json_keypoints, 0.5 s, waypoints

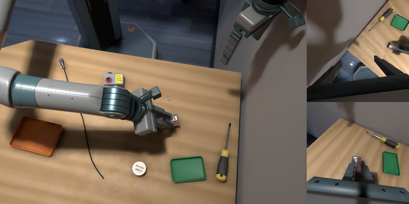R 707 -189 849, 29 49 -82, 87 -50 0, 24. L 707 85 1017, 0 0 -100, 0 -100 0, 128. Camera 874 -394 1625, -30 25 -92, 63 77 1
{"right": {"points": [673.1, -248.0, 947.7, 688.3, -177.5, 849.2, 726.7, -199.7, 849.2]}, "left": {"points": [707.4, 84.6, 1137.4, 707.2, 10.8, 1017.2, 707.2, 158.8, 1017.5]}}

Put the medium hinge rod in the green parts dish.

{"right": {"points": [674.4, -246.6, 940.3, 700.2, -182.3, 841.8, 717.9, -192.5, 841.8]}, "left": {"points": [707.1, 84.7, 1137.6, 707.0, 10.8, 1017.5, 707.0, 158.8, 1017.7]}}
